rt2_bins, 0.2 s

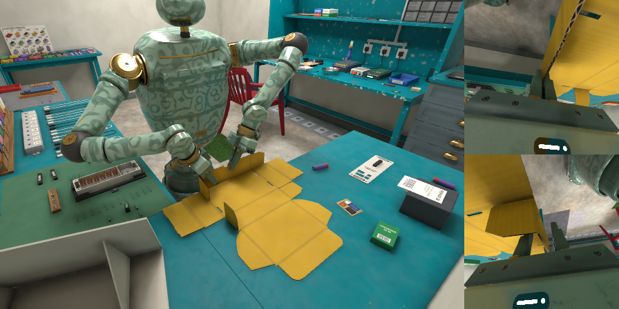R 427 -127 43, 3 50 -87, -100 1 -3, 37. L 426 -37 52, 3 -51 -86, 100 -1 5, 3. Base. Camera 1037 -489 578, -68 51 -53, 60 80 -1

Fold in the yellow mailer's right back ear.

0 128 128 128 128 128 128 169 128 128 128 128 128 128 255 128 128 128
